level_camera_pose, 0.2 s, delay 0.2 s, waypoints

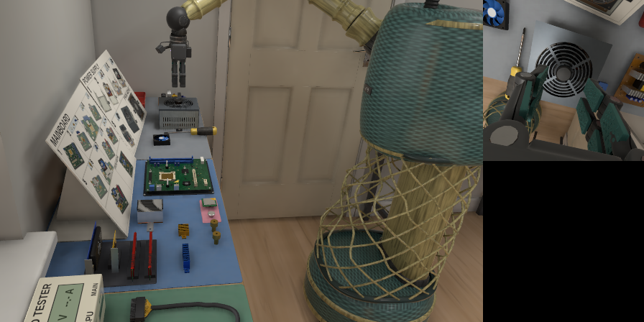R -215 459 1567, 1 100 0, -17 0 99, 52. Base. Camera 638, 3 45 89, 100 -7 0
R446615642501600500483500599052 B500500500

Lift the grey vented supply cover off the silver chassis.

R446617642501600500483500599052
